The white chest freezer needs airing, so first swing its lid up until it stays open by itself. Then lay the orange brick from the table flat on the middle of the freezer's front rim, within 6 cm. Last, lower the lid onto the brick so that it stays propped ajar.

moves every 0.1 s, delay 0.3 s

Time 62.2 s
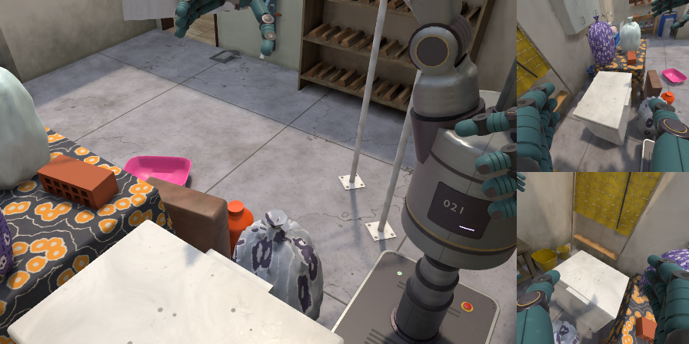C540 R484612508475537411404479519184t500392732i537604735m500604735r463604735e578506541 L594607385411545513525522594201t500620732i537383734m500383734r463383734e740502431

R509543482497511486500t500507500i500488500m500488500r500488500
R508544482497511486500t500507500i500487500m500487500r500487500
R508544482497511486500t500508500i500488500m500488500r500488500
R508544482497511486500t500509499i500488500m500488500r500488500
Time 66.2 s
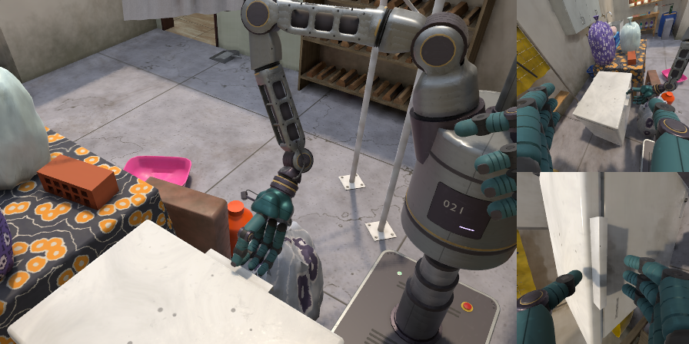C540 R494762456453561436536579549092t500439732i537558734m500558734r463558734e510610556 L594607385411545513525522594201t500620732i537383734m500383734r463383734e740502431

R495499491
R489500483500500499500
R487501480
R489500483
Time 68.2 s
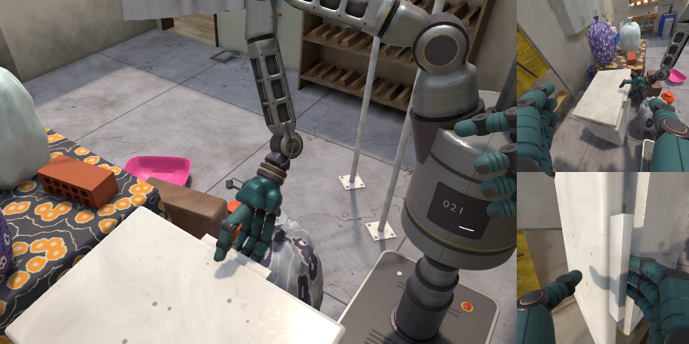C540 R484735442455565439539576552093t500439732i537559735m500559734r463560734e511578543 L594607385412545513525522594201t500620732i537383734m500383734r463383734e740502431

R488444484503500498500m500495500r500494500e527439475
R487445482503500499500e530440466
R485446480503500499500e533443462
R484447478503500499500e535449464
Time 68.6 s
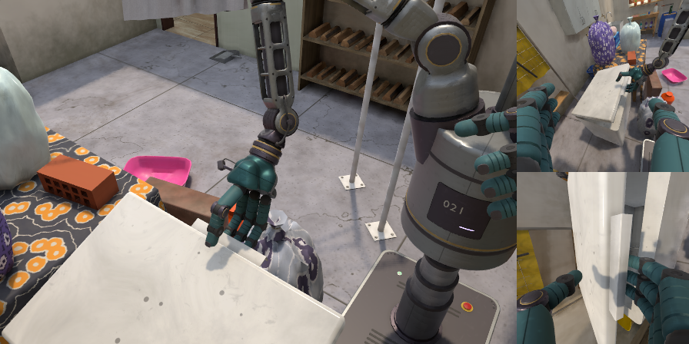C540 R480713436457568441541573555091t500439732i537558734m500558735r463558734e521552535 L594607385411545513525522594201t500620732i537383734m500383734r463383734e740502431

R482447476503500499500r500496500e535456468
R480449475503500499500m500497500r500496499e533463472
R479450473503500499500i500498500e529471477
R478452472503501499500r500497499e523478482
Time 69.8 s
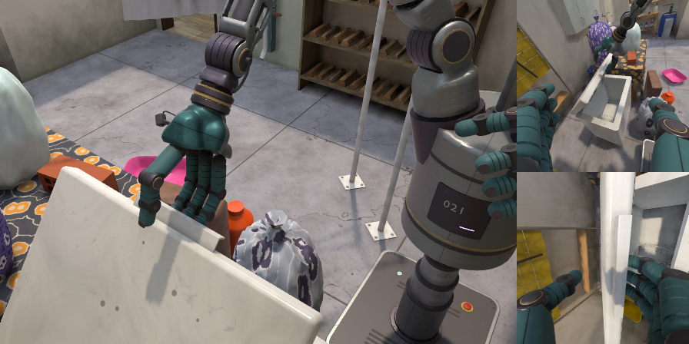C540 R455658401463578449547563562092t500439732i537558735m500558734r463558734e543523515 L594607385411544513525522594201t500620732i537383734m500383734r463383734e740502431

R471469461501500500500
R471472460501500500500
R472475461501501501500i500498500
R474478463501501501500
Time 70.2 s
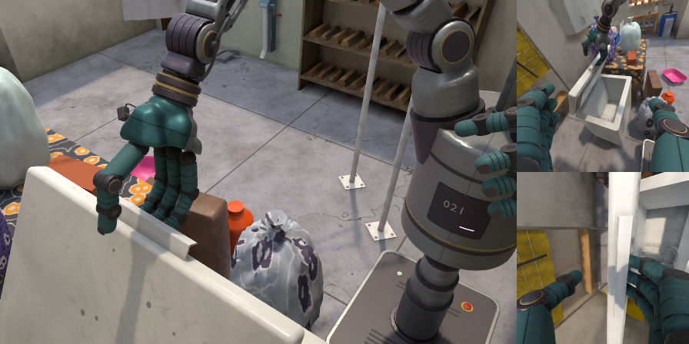C540 R442645385466580451548559565092t500439732i537559734m500559734r463559735e535530508 L594607385411545513525522594201t500620732i537383734m500383734r463383734e740502431

R477481466m500498500
R479484470500500501500
R482487474
R484489478500501502500
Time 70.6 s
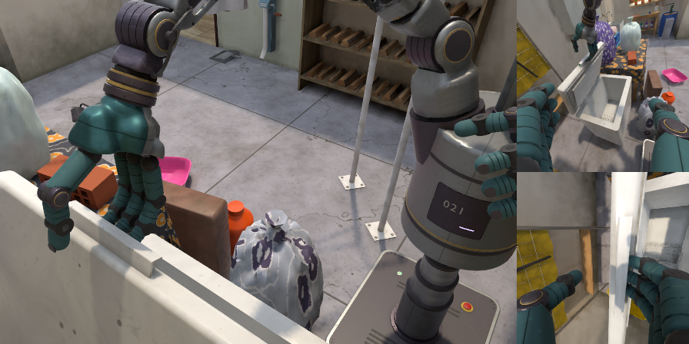C540 R430638370468583454550556566092t500439732i537559734m500559734r463559735e527541495 L594607385411545513525522594201t500620732i537383734m500383734r463383734e741502432

R488491482500501502500
R492493486
R496495493
R500496499m500498500
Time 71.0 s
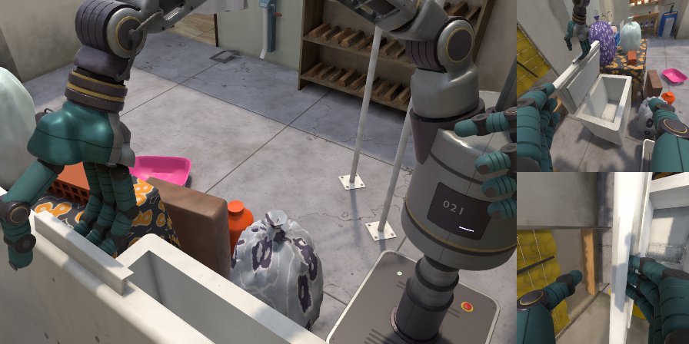C540 R423634360469584456550554567092t500439732i537558734m500559734r463558735e523550484 L594607385411545513525522594201t500620732i537383734m500383734r463383734e741502432

Ri500499500
Ri500499501r500498499
R503497502t500498500i500502501m500501500r500501499
R508499509t500492500i500508500m500508500r500508499e503493504
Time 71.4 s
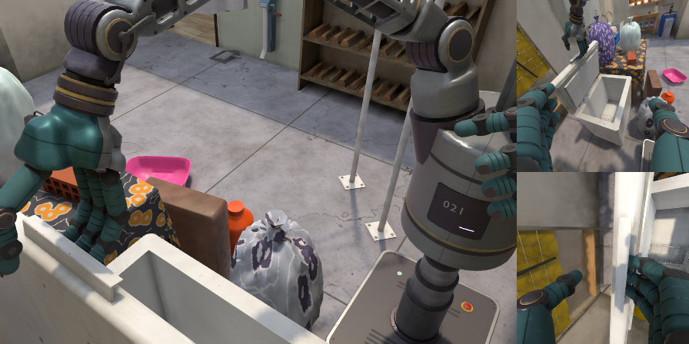C540 R421633358467583455549556567091t500439732i537558734m500558734r463558735e523551482 L594607385411545513525522594201t500620732i537383734m500383734r463383734e741502432

R513501520501500500500t500487500i500514500m500516500r500516500
R515498532503500501500t500483500i500518499m500519500r500520500
R513494541504500501500t500481500i500518500m500519500r500519501
R511491547506500501500t500481500i500518500m500517500r500517501
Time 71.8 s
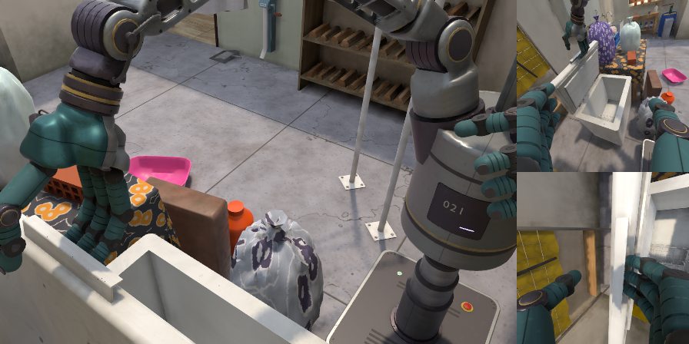C540 R424634361466583455549556567105t500432732i537565735m500565735r463565734e525546486 L594607385412545513525522594201t500620732i537383734m500383734r463383734e740502431

R507493552508500501500i500512500r500511500
R502499553508500501500
R496506554509500501500
R490513552509500501500
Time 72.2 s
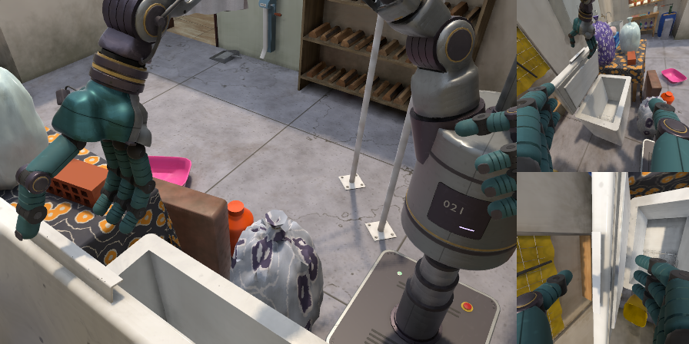C540 R428632381463584461547554570147t500411732i537587735m500587735r463587735e531535498 L594607385411545513526522594201t500620732i537383734m500383734r463383734e740502431

R485517549509501502500
R482521546508501502500
R480522545508501502500
R480522544508501502500
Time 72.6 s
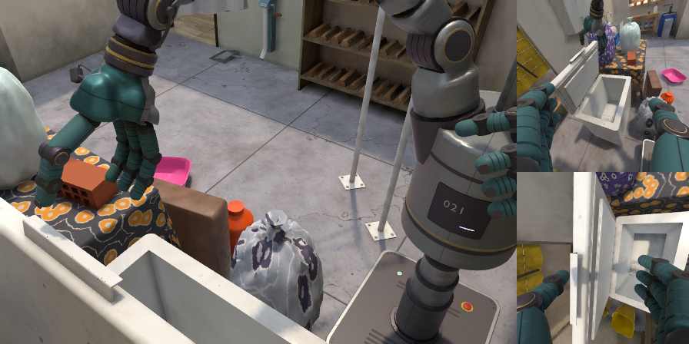C540 R424637403459586471545547576151t500409732i537589735m500589735r463589734e534531506 L594607385411545513525522594201t500620732i537383734m500383734r463383734e740502431

R481522544508501503500
R481522543508501503500
R481522544508501504500e494507498
R480521544508501504500e494507498
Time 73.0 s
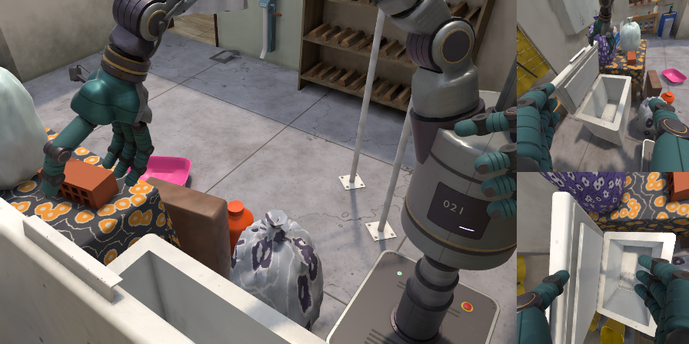C540 R414648422456588480544540580152t500409732i537589735m500589735r463589734e532533509 L594607385411545513525522594201t500620732i537383734m500383734r463383734e740502431

R481521543507501504500e492509499
R480522544507501503500e491510499
R481523543507501504500e490512498
R480522544508501504500e490513498
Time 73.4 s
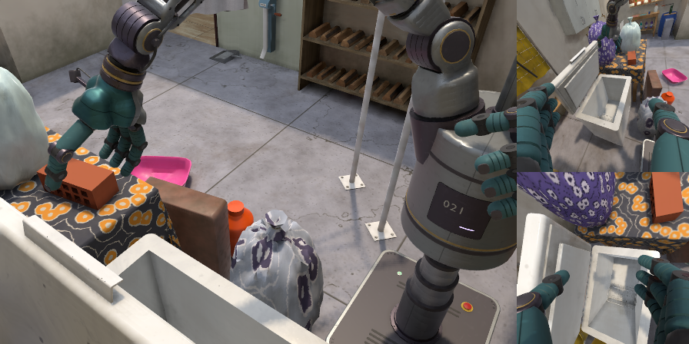C540 R405658441452587490543533584152t500409732i537589735m500589735r463589734e530536510 L594607385411545513525522594201t500620732i537383734m500383734r463383734e740502431

R481522544508501504500e490514497
R480521543507501504500
R481521543507501504500
R480522543507501504500
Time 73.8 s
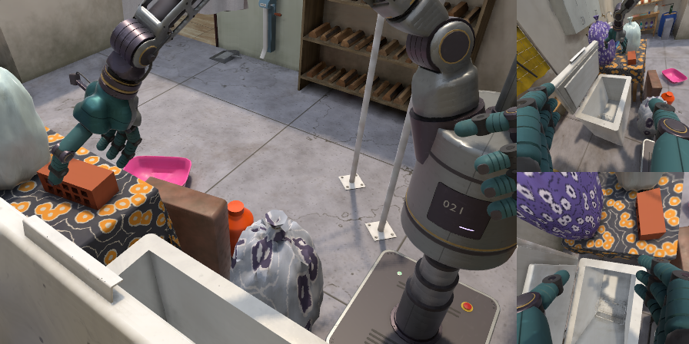C540 R396669460448586500542526587152t500409732i537589735m500589735r463589734e526541511 L594607385411545513525522594201t500620732i537383734m500383734r463383734e740502431

R480522544508501504500
R480522544508501505500
R480521543507501505500
R481522543507501504500
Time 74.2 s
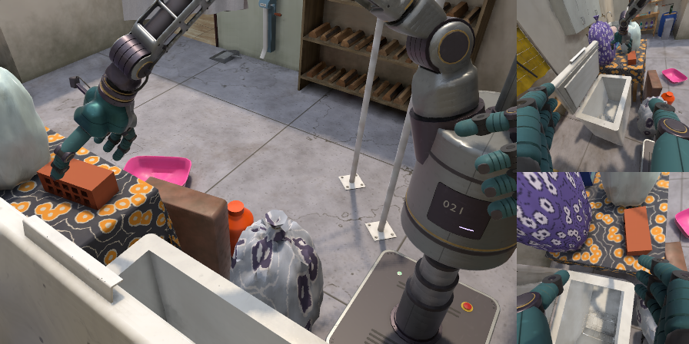C540 R386680479445583509542518589152t500409732i537589735m500589735r463589734e521548511 L594607385411545513525522594201t500620732i537383734m500383734r463383734e740502432

R480522543507501505500
R480525542507500505500
R481527540507500505500
R483529538507501504500
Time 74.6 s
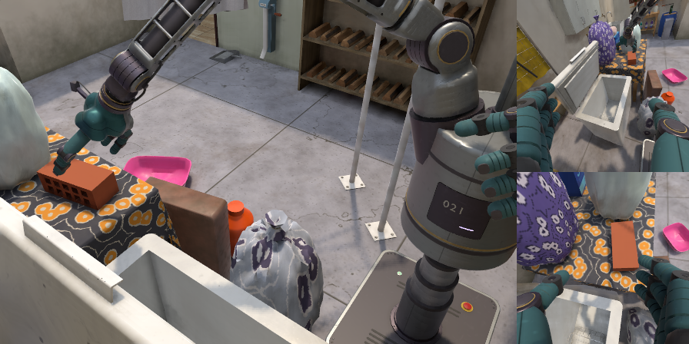C540 R377690498441579518542511590152t500409732i537589735m500589735r463589734e515557511 L594607385411545513525522594201t500620732i537383734m500383734r463383734e740502432

R484530534506501504500
R486530529506501504500
R489528523505500504500
R493524516504500504500e492528485
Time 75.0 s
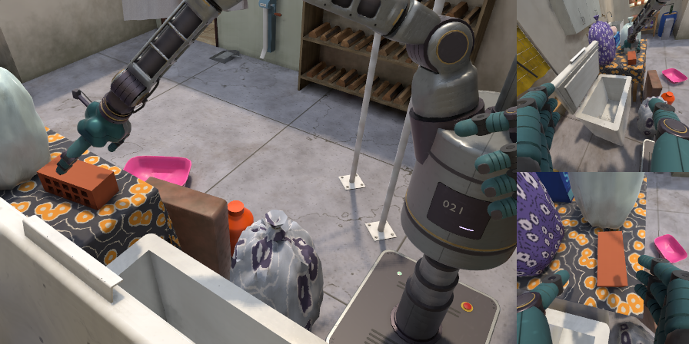C540 R369704515439575525542504591152t500409732i537589735m500589735r463589734e509570510 L594607385411545513525522594201t500620732i537383734m500383734r463383734e740502432

R495518513e493524486
R498508505e495516491
R501500501501500502500e497508496
R502497499e499504497
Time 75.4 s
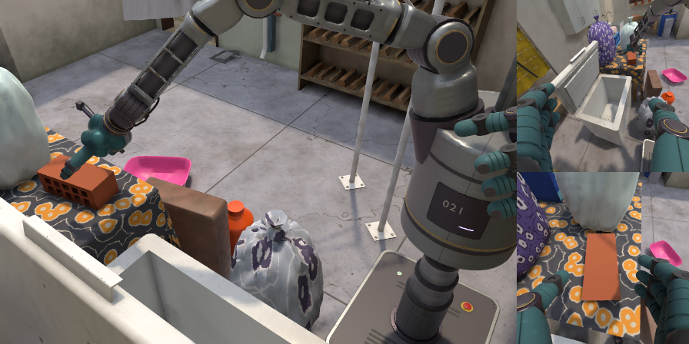C540 R365716524437572529542501591152t500409732i537589735m500589735r463589734e505581507 L594607385411545513525522594201t500620732i537383734m500383734r463383734e740502432

Re499504498
hold
hold
R495508501t500504500i500498500m500498500r500497500
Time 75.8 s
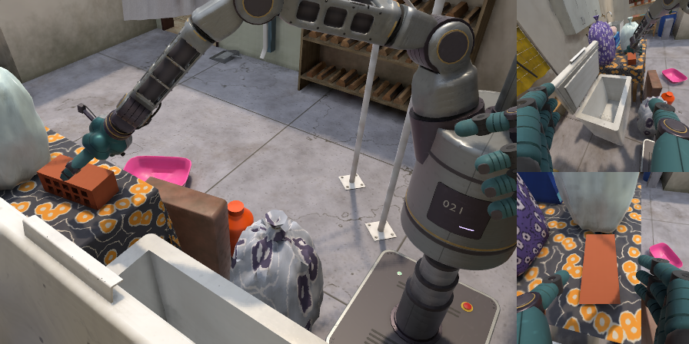C540 R364716524435570530542500591152t500409732i537589735m500589735r463589734e505582505 L594607385411545513525522594201t500620732i537383734m500383734r463383734e740502431

R489518502500500499500t500510500i500492500m500492500r500491500
R484528504t500512500i500489500m500488500r500488500
R481530505t500502500i500501500m500501500r500499500
R482530506t500503500i500499500m500499500r500498500
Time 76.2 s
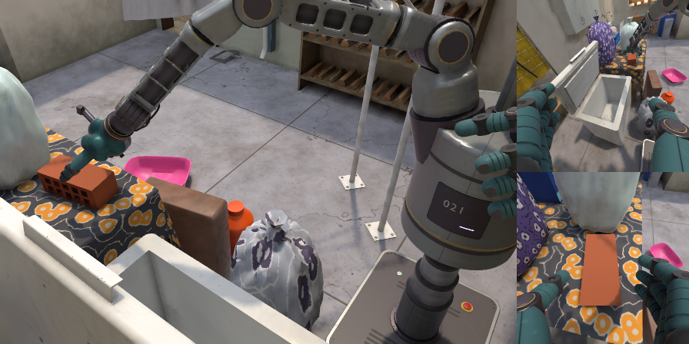C540 R362720524436571530542500591146t500412732i537586735m500586735r463586734e504588507 L594607385411545513525522594201t500620732i537383734m500383734r463383734e740502431

R484527506t500495500i500498500m500498500r500497500
R487522506t500501500r500495500
R489518505t500504500i500495500m500495500r500496500
R491513504i500496500m500496500
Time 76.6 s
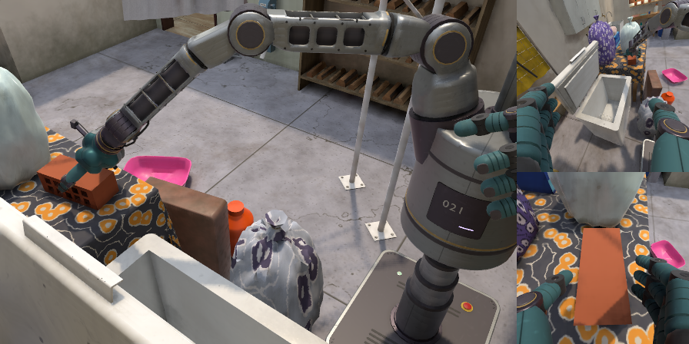C540 R354734527438572531543499590137t500417732i537582735m500581735r463580734e501609511 L594607385411545513525522594201t500620732i537383734m500383734r463383734e740502431

R494510502
R497504502r500497500
Rt500511500i500494500m500494500r500493500
Rt500499500i500499500m500499500r500499500
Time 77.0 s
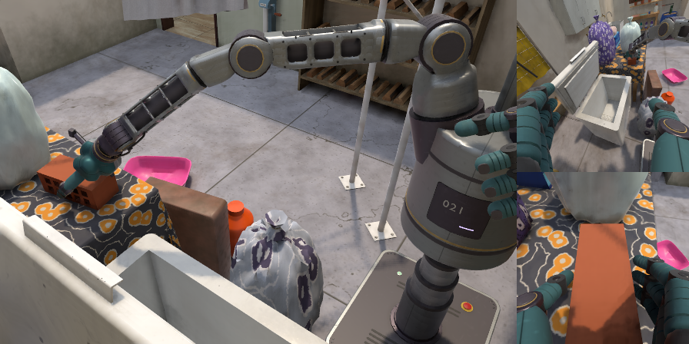C540 R350742528437572530543499590128t500420732i537577735m500576735r463576734e501623512 L594607385411545513525522594201t500620732i537383734m500383734r463383734e740502431

R502497500t500507500i500496500m500496500r500498500
Rt500497499i500502500m500503500r500504500
hold
R503497500
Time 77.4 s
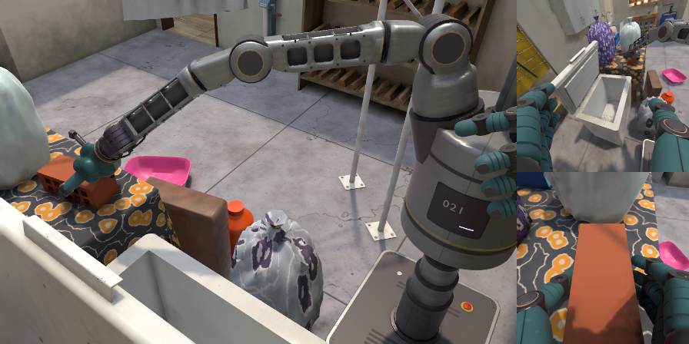C540 R349742529436571530542500591122t500424732i537574735m500573735r463573734e501624512 L594607385411545513525522594201t500620732i537383734m500383734r463383734e740502431

Rt500498500
hold
hold
hold
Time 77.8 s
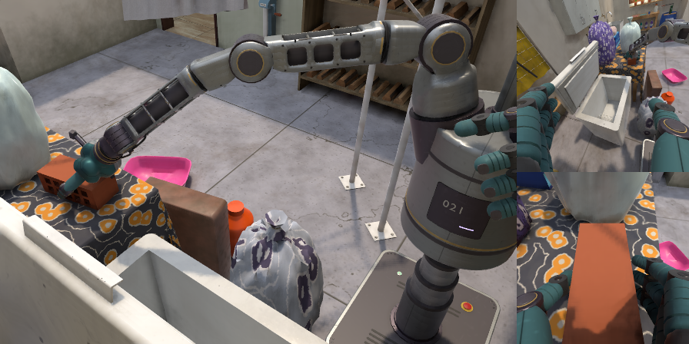C540 R350742529436571530542500591125t500422732i537575735m500576735r463576734e501623512 L594607385411545513525522594201t500620732i537383734m500383734r463383734e740502431

Rt500504500i500498500m500497500r500497500
Rt500506500i500495500m500495500r500495500
Rr500495500
Rt500504500i500495500m500495500r500495500
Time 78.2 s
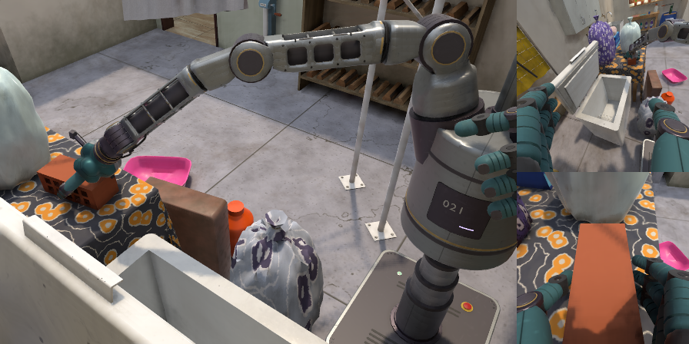C540 R350742528436571530542500591125t500422732i537575735m500575735r463575734e501623512 L594607385411545513525522594201t500620732i537383734m500383734r463383734e740502431

Rt500504500i500495500m500495500r500495500
Rt500504500i500495500m500495500r500495500
Rt500505500i500495500m500495500r500495500
Rt500505500i500495500m500495500r500495500
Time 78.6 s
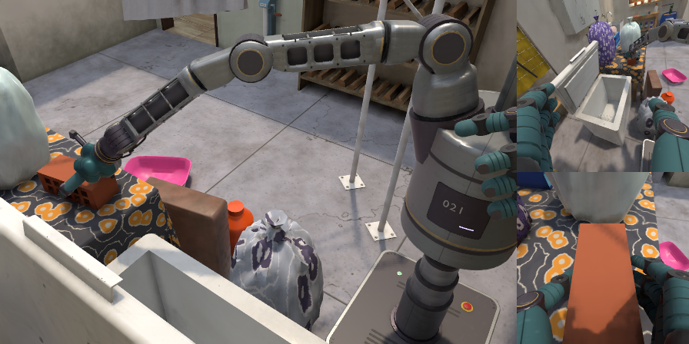C540 R350742528436571530542500591113t500428732i537569735m500569735r463569734e501623512 L594607385411545513525522594201t500620732i537383734m500383734r463383734e740502431

Rt500500501i500500499m500499500r500499500
Rt500509500i500496500m500496500r500496500
Rt500519498i500491499m500491499r500491499
Rt500527496i500486499m500487499r500487499
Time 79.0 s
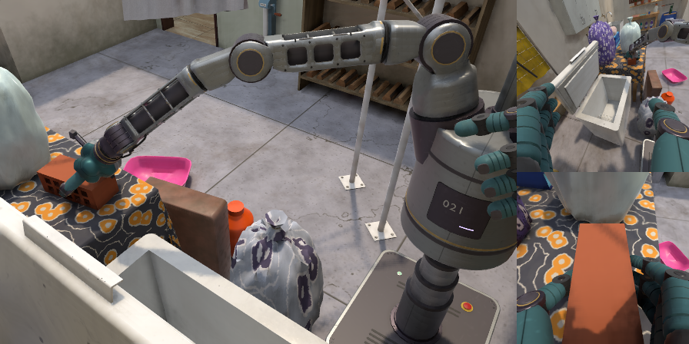C540 R350742529436571530542500591108t500430732i537566735m500566735r463566734e501623512 L594607385411545513525522594201t500620732i537383734m500383734r463383734e740502431

R503496500m500487499r500487499
R503491500t500527496i500484499m500485499r500485499
R504484500
R505475500i500485499
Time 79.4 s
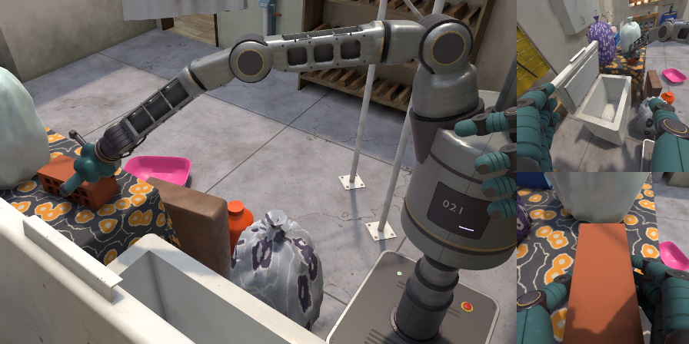C540 R350742528436571530542500591104t500433732i537565734m500565735r463565734e501623512 L594607385411545513525522594201t500620732i537383734m500383734r463383734e740502431

R505464500
R509461499t500525496i500484498m500487498r500483498
R511459499
R513455498e503457496
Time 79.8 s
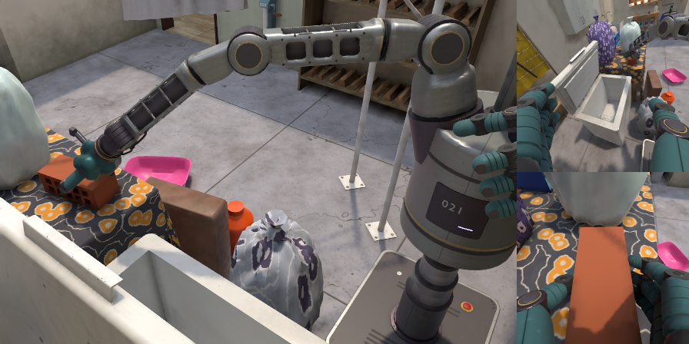C540 R351737529436571529542500591093t500437731i537565735m500558735r463565735e501614512 L593607385412545513525522594201t500620732i537383734m500383734r463383734e740502432

R513460498
R508471500
R504485501
hold
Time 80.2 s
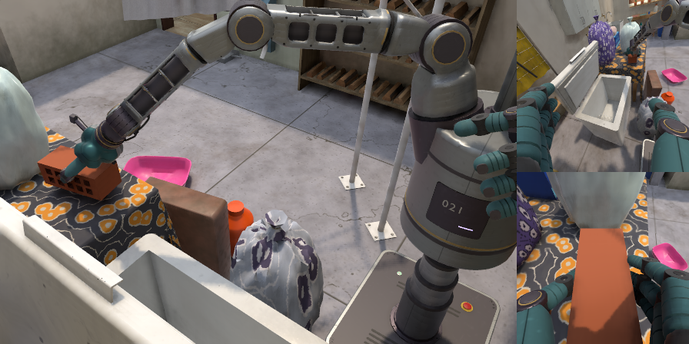C540 R355724528435571529541501591093t500437731i537565735m500558734r463564734e502596511 L594607385411545513525522594201t500620732i537383734m500383734r463383734e740502431

hold
hold
hold
R503488499
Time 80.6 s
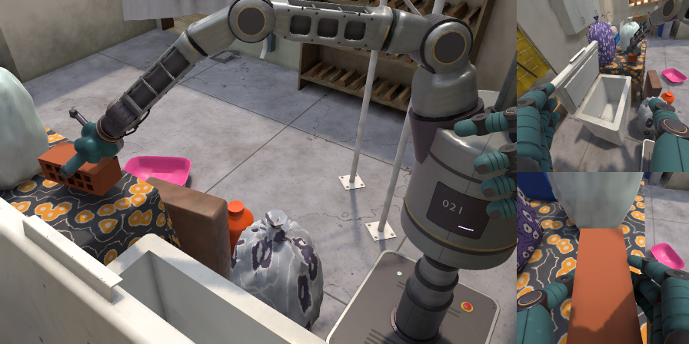C540 R355723528437571530542500591093t500437731i537565735m500558734r463564734e502596511 L593607385412545513525522594201t500620732i537383734m500383734r463383734e740502431

R503488499
R502488498
hold
hold
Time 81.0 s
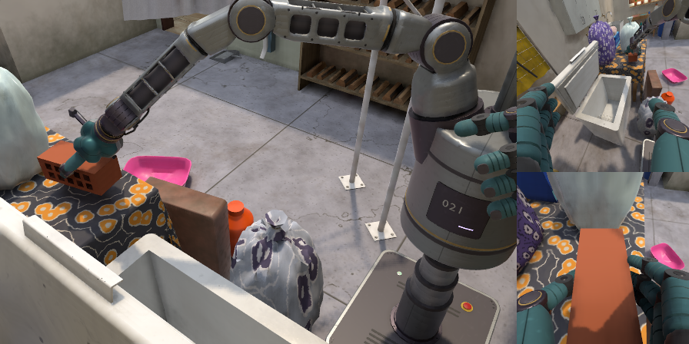C540 R355722528436571530542500591093t500437731i537565735m500558734r463564734e502595511 L594607385411545513525522594201t500620732i537383734m500383734r463383734e740502431

hold
hold
R513489493
R524486486500501501500
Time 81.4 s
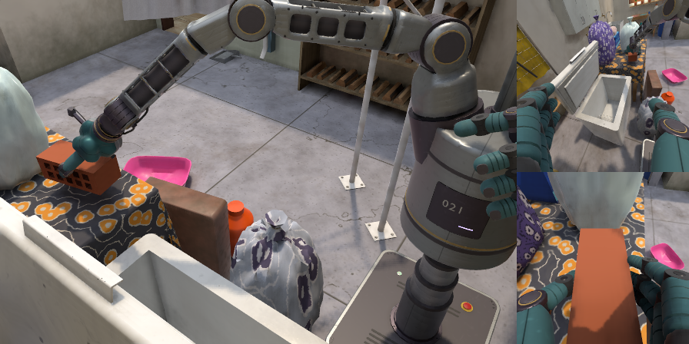C540 R355721528436571530542500591093t500437731i537565735m500558734r463564734e502595511 L594607385412545513525522594201t500620732i537383734m500383734r463383734e740502431

R534484477501502501500
R541485474501503500500
R546489470501503499500
R548493471502503499500
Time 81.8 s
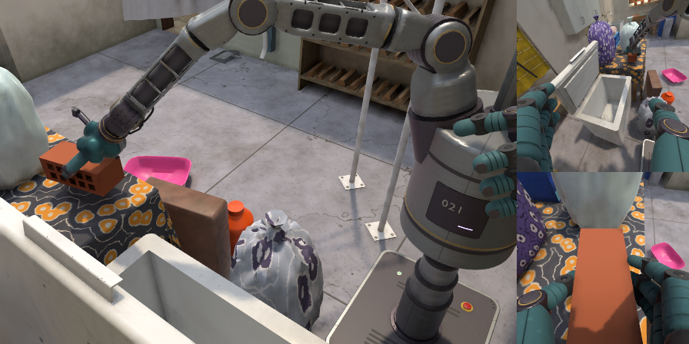C540 R362719523436570530542501591093t500437731i537565735m500558734r463564734e504585505 L594607385412545513525522594201t500620732i537383734m500383734r463383734e740502431

R549496470502504499500
R550497470501504499500
R550497470501504499500
R550498470
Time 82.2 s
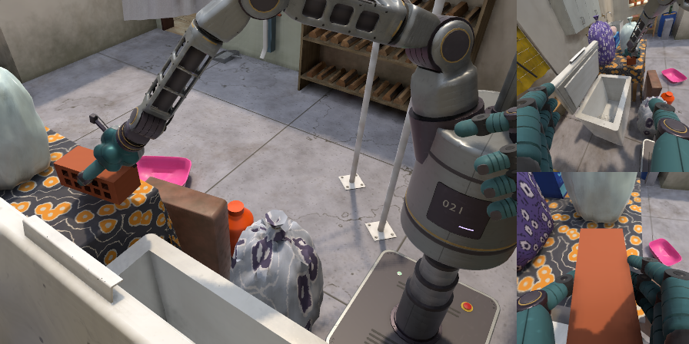C540 R381719510436570532545501589093t500437731i537565735m500558734r463564734e509573493 L594607385412545513525522594201t500620732i537383734m500383734r463383734e740502431

R550499469501503499500
R550498470501504499500
R550498470501504499500
R550499470502504499500
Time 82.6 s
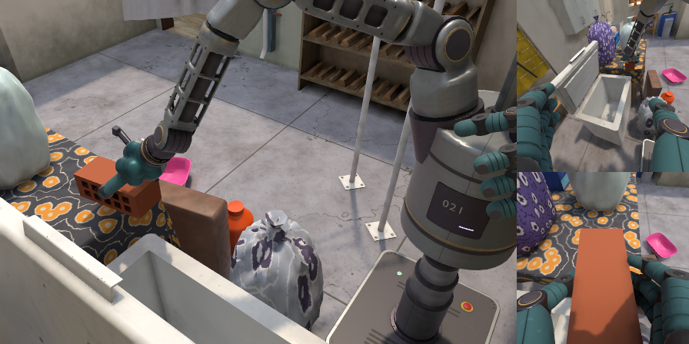C540 R400720496437570534548501588093t500437731i537565735m500558734r463564734e514565485 L594607385412545513525522594201t500620732i537383734m500383734r463383734e740502431

R550499470
R550499469501503499500
R549498470501503499500
R549498470501503499500
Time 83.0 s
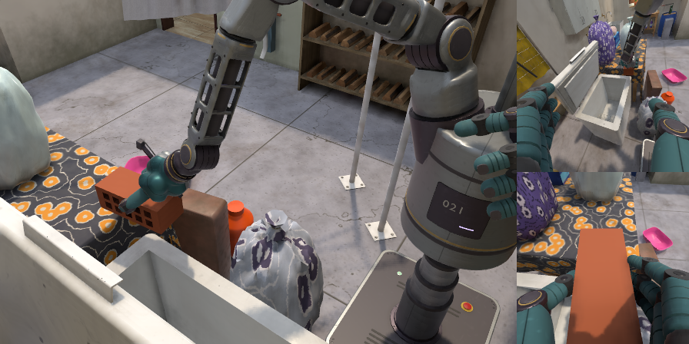C540 R420722483438570536551500586093t500437731i537565735m500558734r463564734e518561476 L594607385412545513525522594201t500620732i537383734m500383734r463383734e740502431

R550499470501503499500
R550499469502503499500
R550499469502503499500
R550499469501503500500
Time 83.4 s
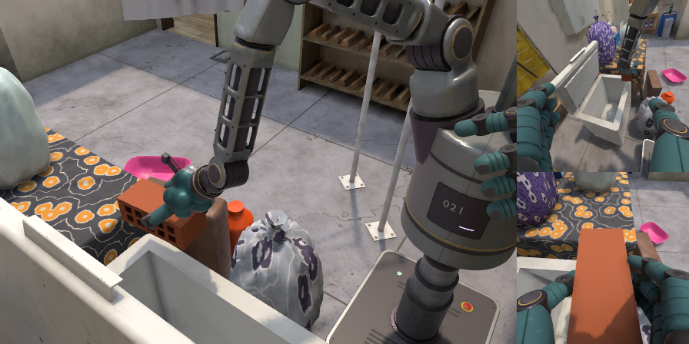C540 R439724469440570538554500584093t500437731i537565735m500558734r463564734e522559468 L594607385412545513525522594201t500620732i537383734m500383734r463383734e740502431

R550501470501503500500
R550504471502503500500
R548510471
R545517474501502499500
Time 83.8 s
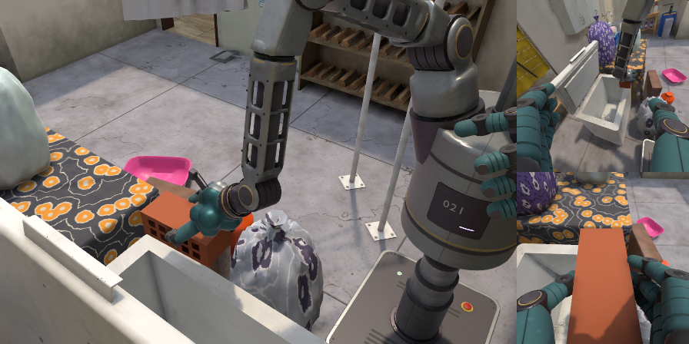C540 R458726456441570541557500582093t500437731i537565735m500558734r463564734e527560457 L594607385412545513525522594201t500620732i537383734m500383734r463383734e740502431

R539524478501502499500
R531528482501502500500
R523529487
R517527491
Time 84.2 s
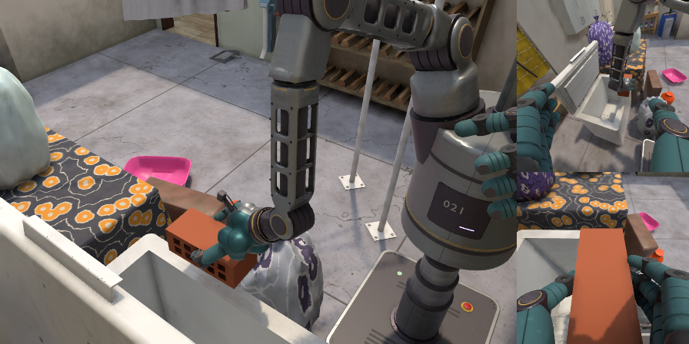C540 R476735444443570544560498580093t500437731i537565735m500558734r463564734e531568444 L594607385411545513525522594201t500620732i537383734m500383734r463383734e740502431

R512523495500500500500
R509519497
R507514498499500500500
R505508499
